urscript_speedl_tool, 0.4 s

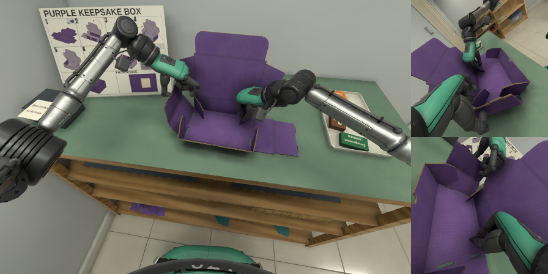R 123 429 414, 2 99 12, -69 -7 72, 0, tips 13 42 124, 16 53 126, 6 45 62, -10 43 56, -22 42 50. L -76 368 443, 11 99 -1, -99 11 5, 33, tips 16 -14 108, 16 -80 109, 6 -44 75, -10 -40 66, -21 -39 59. Base. Head 3 47. Camera 470, 0 79 61, 100 0 0

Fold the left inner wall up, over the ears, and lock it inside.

speedl(in_tool([0.000, 0.000, 0.000, 0.00, 0.00, 0.00]), a=5) # right
rq_move(255) # right
set_thumb([0.000, 0.000, 0.000]) # right
set_index([0.000, 0.000, 0.000]) # right
set_middle([0.000, 0.000, 0.000]) # right
set_ring([0.000, 0.000, 0.000]) # right
set_little([0.000, 0.000, 0.000]) # right
speedl(in_tool([-0.011, 0.121, 0.008, -0.15, -0.02, -0.18]), a=5) # left
rq_move(171) # left
set_thumb([0.000, 0.000, 0.000]) # left
set_index([0.000, 0.000, 0.000]) # left
set_middle([0.000, 0.000, 0.000]) # left
set_ring([0.000, 0.000, 0.000]) # left
set_little([0.000, 0.000, 0.000]) # left
set_base([0.000, 0.000, 0.000])
set_head([0.00, 0.00])
